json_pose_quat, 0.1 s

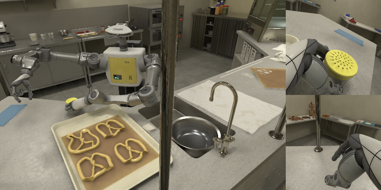R 660 -431 1133, 37 38 -85, 87 -46 17, 26, tips 14 22 134, 17 80 136, 7 47 80, -11 43 72. L 429 -292 953, -52 -63 -59, -77 64 0, 65, tips 12 -12 134, 25 -92 135, 6 -93 135, -11 -89 131. Base. Camera 1462 409 1670, -85 -17 -49, -18 98 -3
{"right": {"position": [0.660, -0.431, 1.133], "rotation": [0.063, -0.811, -0.517, -0.266], "gripper": 0.026, "thumb": [0.014, 0.022, 0.134], "index": [0.017, 0.080, 0.136], "middle": [0.007, 0.047, 0.080], "ring": [-0.011, 0.043, 0.072]}, "left": {"position": [0.429, -0.292, 0.953], "rotation": [0.411, 0.378, -0.806, 0.195], "gripper": 0.065, "thumb": [0.012, -0.012, 0.134], "index": [0.025, -0.092, 0.135], "middle": [0.006, -0.093, 0.135], "ring": [-0.011, -0.089, 0.131]}, "base": [0.000, 0.000, 0.000]}

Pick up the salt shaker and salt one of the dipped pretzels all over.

{"right": {"thumb": [0.014, 0.021, 0.134], "index": [0.016, 0.080, 0.136], "middle": [0.007, 0.047, 0.079]}, "left": {"position": [0.431, -0.292, 0.974], "gripper": 0.050, "thumb": [0.013, -0.034, 0.131], "index": [0.024, -0.079, 0.134], "middle": [0.006, -0.086, 0.134], "ring": [-0.011, -0.086, 0.131]}}
